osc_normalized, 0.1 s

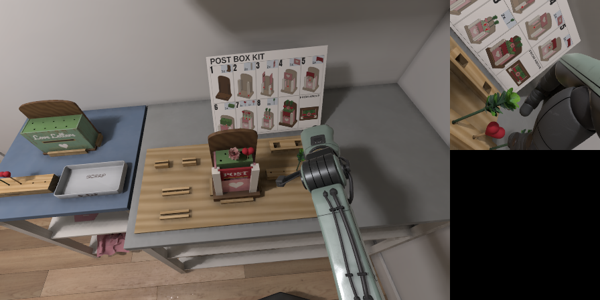R 581 -206 929, 9 -47 -88, 94 -27 23, 15, tips 20 32 148, 21 80 150, 8 53 90, -13 49 80. Base. Camera 283 143 1506, 56 -12 -82, -28 -96 -5

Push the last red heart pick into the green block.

[0.000, 0.000, 0.000, 0.000, 0.000, 0.000, 0.74, 0.000, 0.000, 0.000, 0.000, 0.000, 0.000, 0.000, 0.000, 0.000, 0.000, 0.000, 0.000, 0.000, 0.000, 0.000]
